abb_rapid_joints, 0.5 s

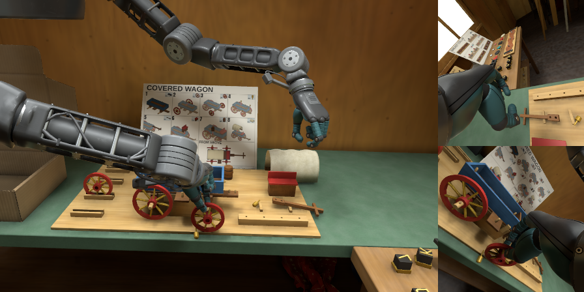R joints 40 18 -66 58 100 -53 -105, 513 -3 910, 20 25 -95, -36 92 17, 3, tips 15 38 124, 24 55 126, 7 56 125, -10 42 56. L joints 42 15 -21 51 49 -60 -42, 694 217 1013, 0 -2 -100, -75 66 -1, 11, tips 17 -29 106, 18 -65 107, 6 -43 74, -10 -40 66. Torso joints 577. Base. Camera 797 -569 1308, -37 85 -37, 91 41 3
T_ROB_R: MoveAbsJ [40.5,18.2,-65.6,58.4,100.1,-52.9,-105.3], vmax, fine, tool0;
T_ROB_R: g_MoveTo 2.7;
T_ROB_R: Set_thumb [15.1,37.7,124.3];
T_ROB_R: Set_index [24.3,54.8,125.6];
T_ROB_R: Set_middle [7.0,56.0,125.0];
T_ROB_R: Set_ring [-10.0,42.2,56.1];
T_ROB_L: MoveAbsJ [42.5,15.2,-20.7,51.2,49.5,-60.2,-42.0], vmax, fine, tool0;
T_ROB_L: g_MoveTo 10.6;
T_ROB_L: Set_thumb [17.5,-28.8,106.4];
T_ROB_L: Set_index [17.9,-65.4,107.4];
T_ROB_L: Set_middle [6.3,-43.4,73.8];
T_ROB_L: Set_ring [-10.2,-40.4,65.9];
Set_torso [577.5];
Set_base [0.0,0.0,0.0];

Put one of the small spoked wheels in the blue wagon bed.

T_ROB_R: MoveAbsJ [40.3,17.6,-66.0,59.0,99.2,-52.0,-104.1], vmax, fine, tool0;
T_ROB_R: g_MoveTo 0.0;
T_ROB_R: Set_thumb [19.1,57.7,117.3];
T_ROB_R: Set_index [21.8,45.1,122.3];
T_ROB_R: Set_middle [5.0,47.0,120.0];
T_ROB_R: Set_ring [-10.0,42.7,56.1];
T_ROB_L: g_MoveTo 10.3;
T_ROB_L: Set_thumb [17.5,-29.1,106.4];
T_ROB_L: Set_index [17.8,-65.5,107.5];
T_ROB_L: Set_middle [6.3,-43.4,73.9];
T_ROB_L: Set_ring [-10.2,-40.4,66.0];
